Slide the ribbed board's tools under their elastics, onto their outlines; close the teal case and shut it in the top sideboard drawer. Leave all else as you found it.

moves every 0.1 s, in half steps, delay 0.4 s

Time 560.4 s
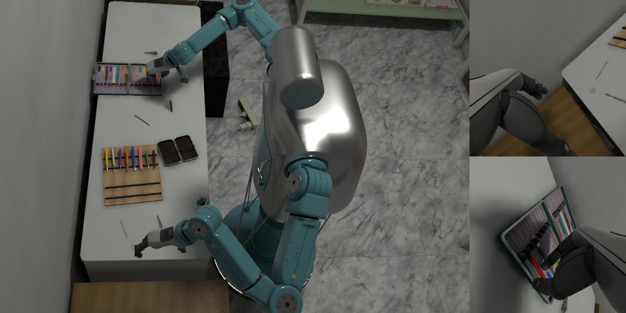C554 R471847581505590544401508493009t515530624i515563626m507544573e547778606 L492815388500600500600500509096t515512623i521394624m504394625e569798350

R502452452494498500500t500501500i500497499m499500500e486488497
R503476427489496499500t500501500i500499500m500500499
R503492408484496501500m500500499
R503496400484496501500m500500498
R503498397484496501500t500501500i500502500m500500501
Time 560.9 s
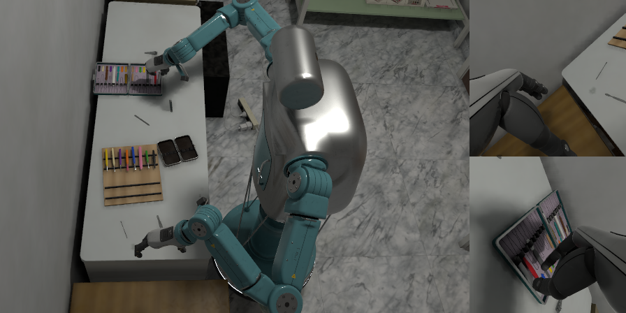C554 R471840578504590544401508493007t515531624i516561625m507544574e547777606 L492815388500600500600500509096t515512623i521394624m504394625e569797350

R503498397484498501500
R503498397483498499500e453522467
R505498398483496499500e454520461
R505498398483496502500e455524457
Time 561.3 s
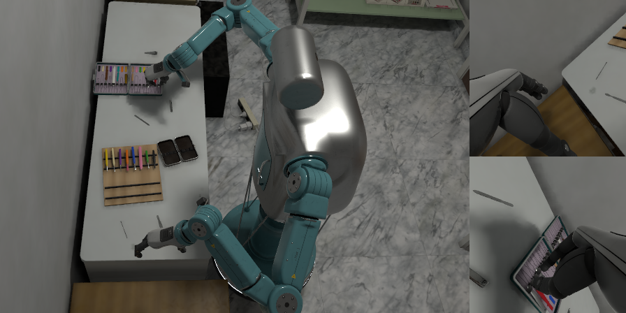C554 R472837560503594535401507489006t515531624i516560625m506544573e540779602 L492815388500600500600500509096t515512623i521394624m504394625e569798350

R503500397483496502500
R503500397484496501500
R505498398484496501500
R505498398483496502500
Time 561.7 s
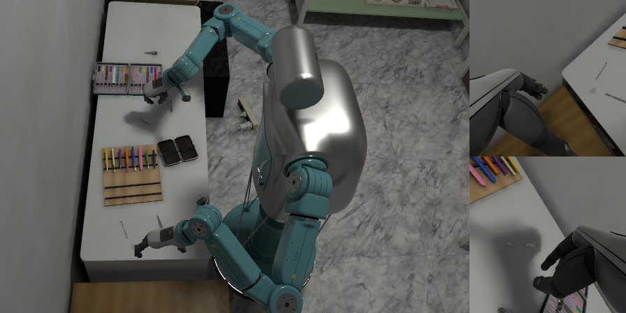C554 R473837537502597523401506486006t515532624i516561625m506544574e530785595 L492815388500600500600500509096t515512623i521394624m504394625e569797350

R502498401483496502500e464522440
R502500414487498501500e470516446
R502500434490498501500e479514457
R502500463493498501500e490508477
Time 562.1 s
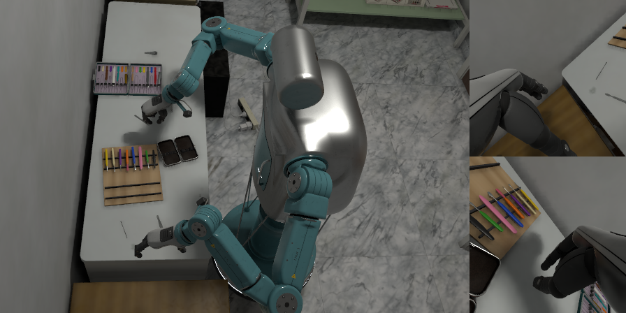C554 R474837514501599511401503483006t515532624i516561625m506544574e521791583 L492815388500600500600500509096t515512623i521394624m504394625e569797350

R502500487
hold
hold
R502516487500502500500
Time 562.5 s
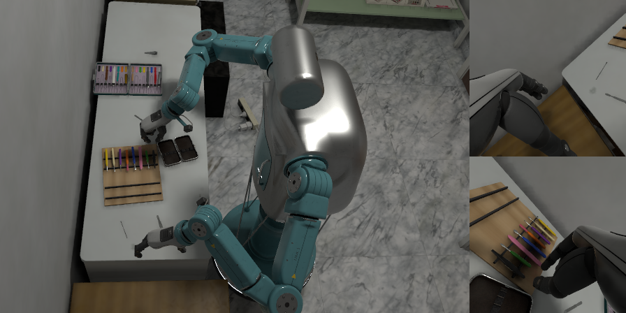C554 R475837495500600502402500481006t515532624i516561625m506544574e515796571 L492815387500600500600500509096t515512623i521394624m504394625e569797350

R505534476
R505538473500502500500
R505532479500502500500
R506524489500502500500
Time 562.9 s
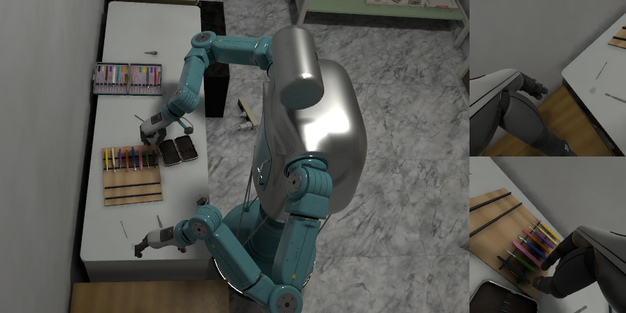C554 R475837493500600500402500481006t515532624i516561625m506544574e514796570 L492815388500600500600500509096t515512623i521394624m504394625e569798350

R506518495
R507512499
R507504502
R508500503
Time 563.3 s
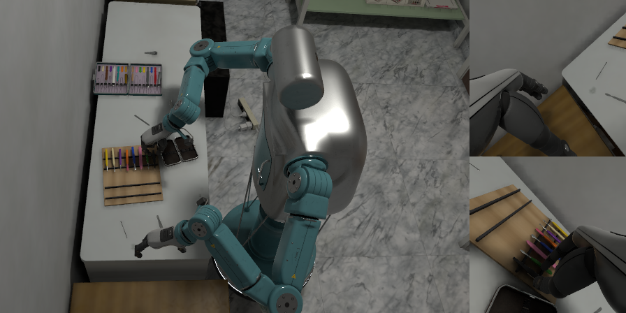C554 R476844488500600500402500482006t515532624i516561625m506544574e514800565 L492815388500600500600500509096t515512623i521394624m504394625e569798350

R507500502
R500502500
R493504498
R493506498
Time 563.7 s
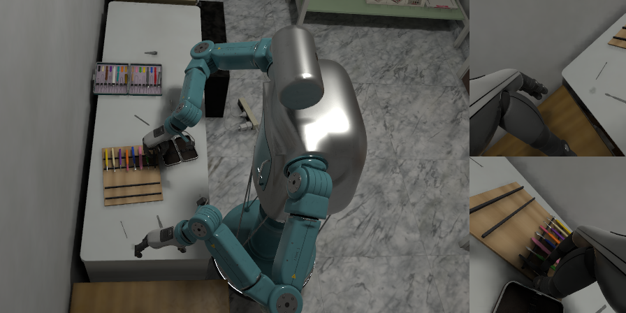C554 R478846488500600500401500483006t515532624i516561625m506544574e515802565 L492815388500600500600500509096t515512623i521394624m504394625e569798350

R496506498
R500506500
R500504500
hold
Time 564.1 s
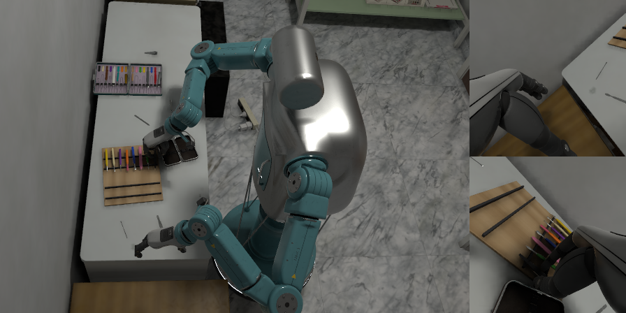C554 R477847488500600500402500483006t515532624i516561625m506544574e515802565 L492815388500600500600500509096t515512623i521394624m504394625e569798350

hold
hold
Rt500504500i500496500
hold
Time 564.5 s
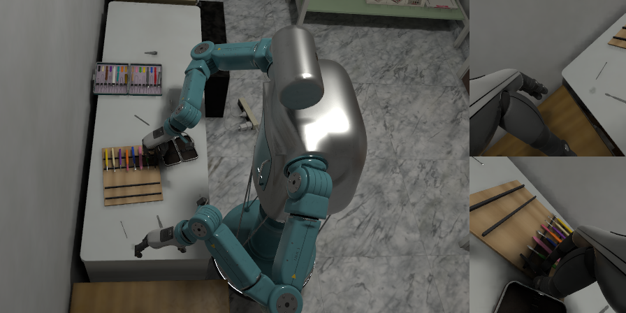C554 R477848488500600500401500483006t515532624i516561625m506544574e515803565 L492815388500600500600500509096t515512623i521394624m504394625e569798350

Rt500504500
Rt500504500i501496500
Rt500501500i500499500
Rm500500499
Rt500501499i500499499m500500498
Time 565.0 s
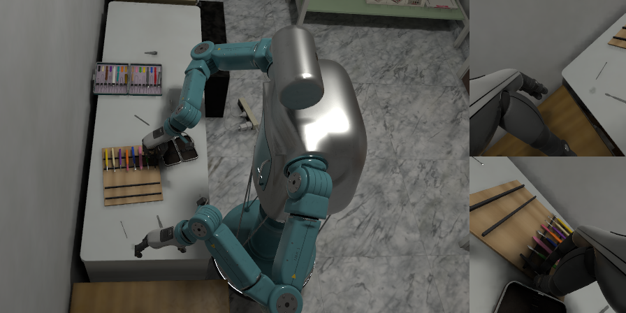C554 R477848488500600500402500483001t515535624i516559625m506544574e515803565 L492815388500600500600500509096t515512623i521394624m504394625e569798350

Rt500503499i500497499
Rm500500498
hold
hold
R498476504
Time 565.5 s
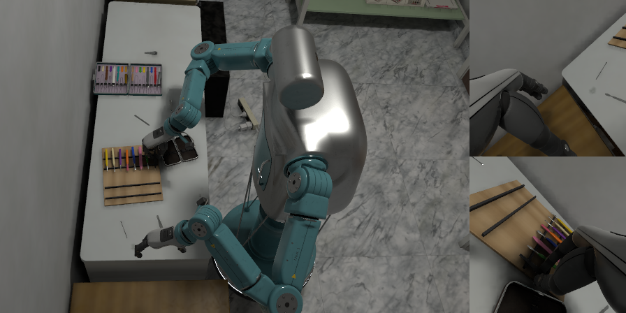C554 R477848488500600500402500483001t515535625i516558626m506544573e515803565 L492815388500600500600500509096t515512623i521394624m504394625e569798350

R492454512
R477460534503500503500e495468524
R462478556507502505500
R450490576511502506500
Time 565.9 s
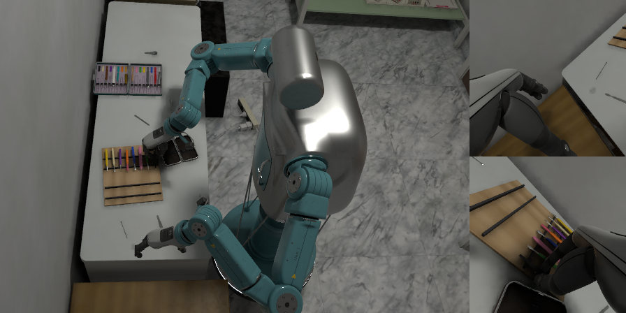C554 R477847488500600500402500483000t515536624i516558625m507544572e515803565 L492815388500600500600500509096t515512623i521394624m504394625e569798350

R445496585511502506500
R442500591511502506500
R442500591511500506500
R441500589511500506500e518474538
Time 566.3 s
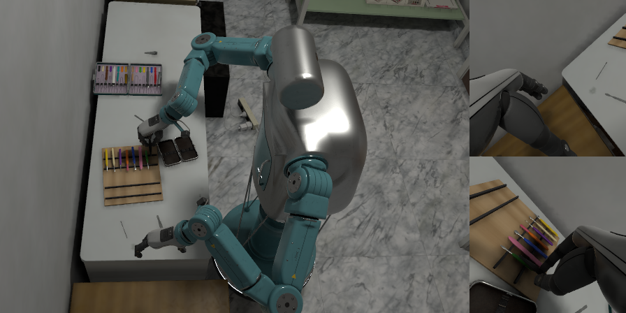C554 R471840497498600504401498483000t515536624i516558625m507544571e515797570 L492815388500600500600500509096t515512623i521394624m504394625e569798350

R441500589512502508500e516474532
R442500591511502509500
R442500591510502508500
R444500590511502506500
